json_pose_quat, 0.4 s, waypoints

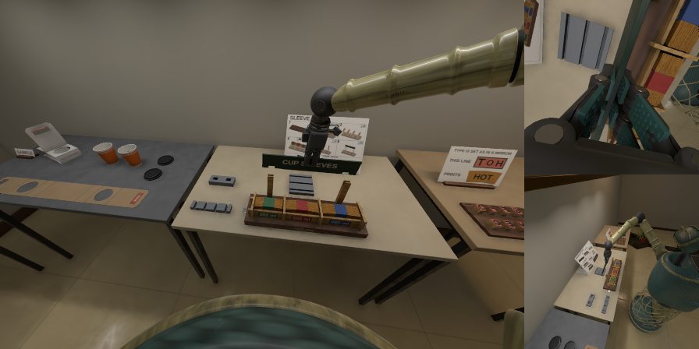R 701 -130 1032, 7 0 -100, -100 3 -7, 6. Base. Camera 134 7 1444, 75 7 -66, 9 -100 0
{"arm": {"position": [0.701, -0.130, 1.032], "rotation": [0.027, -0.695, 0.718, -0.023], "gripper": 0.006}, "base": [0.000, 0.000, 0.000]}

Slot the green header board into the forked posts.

{"arm": {"position": [0.660, -0.128, 1.043], "rotation": [-0.001, -0.696, 0.718, 0.000], "gripper": 0.000}}
